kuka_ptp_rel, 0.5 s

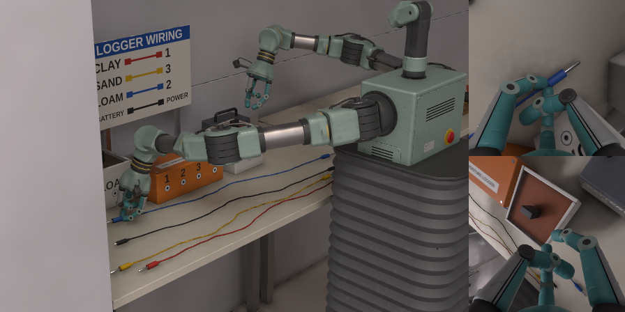R joints 97 11 -87 53 -95 94 -77, 633 13 1049, 0 47 -88, 0 -88 -47, 24, tips 0 28 102, 14 8 147, -14 8 147. L joints 78 60 -89 62 -135 83 66, 562 616 862, 18 32 -93, 11 93 34, 14, tips 0 -27 99, 7 -3 143, -10 -4 144. Torso joints 357. Base. Camera -1030 1785 1821, 65 -66 -37, -71 -70 0

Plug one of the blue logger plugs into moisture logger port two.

R: PTP_REL {A1 0.03, A2 0.41, A3 0.10, A4 0.76, A5 -0.03, A6 -0.16, A7 0.40}
R: GRIP(23.4)
L: PTP_REL {A1 3.82, A2 5.90, A3 -0.13, A4 11.90, A5 -0.29, A6 1.95, A7 -5.56}
L: GRIP(0.5)
L: SET_index({index_x -2.1, index_y 2.4, index_z -0.8})
